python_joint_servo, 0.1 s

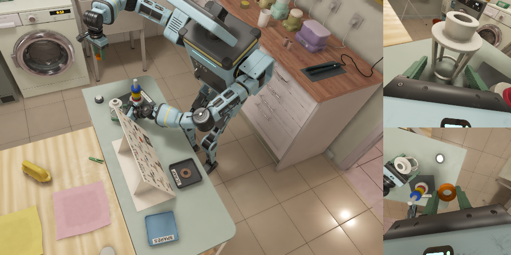R joints -31 121 65 89 106 -94 -161, 515 -412 271, 0 0 -100, 14 -99 0, 40. L joints 91 -1 -100 67 11 -14 -117, 567 -221 23, 45 -79 -40, -87 -49 -1, 92. Torso joints 416. Base. Camera 1105 722 1241, -50 -38 -78, -71 70 11
right.servo_j([-0.533, 2.107, 1.130, 1.558, 1.857, -1.649, -2.813])
right.gripper.move(0.040)
left.servo_j([1.595, -0.023, -1.740, 1.167, 0.197, -0.243, -2.043])
left.gripper.move(0.092)
torso.move(0.416)
base.move(0.000, 0.000, 0.000)

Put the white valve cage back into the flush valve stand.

right.gripper.move(0.034)
left.servo_j([1.594, -0.033, -1.741, 1.149, 0.198, -0.237, -2.042])
